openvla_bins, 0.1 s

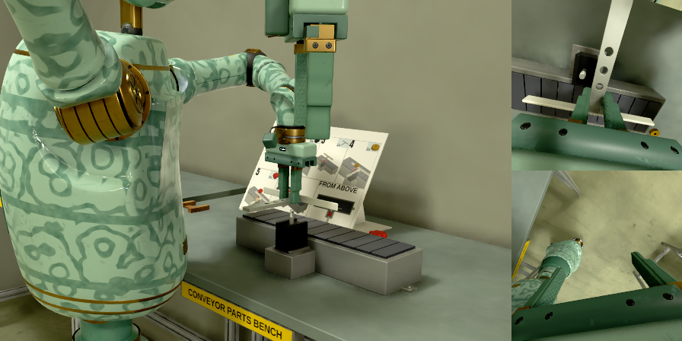R 52 -49 568, -2 98 18, 2 18 -98, 110. L 73 57 1290, -1 98 18, -69 -14 71, 21. Base. Camera 442, 2 -98 -18

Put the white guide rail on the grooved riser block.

128 128 128 128 128 128 255 136 129 127 128 128 128 0 128 128 128
